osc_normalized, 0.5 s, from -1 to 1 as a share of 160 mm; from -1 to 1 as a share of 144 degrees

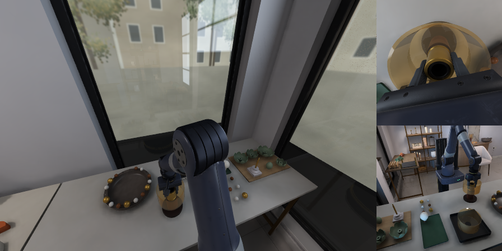R 439 79 131, 1 0 -100, 4 100 0, 50. Base. Camera 27 124 775, 82 -28 -50, -33 -95 0

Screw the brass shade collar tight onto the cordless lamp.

[0.002, 0.003, -0.003, 0.002, -0.005, -0.446, 0.19, 0.000, 0.000, 0.000]
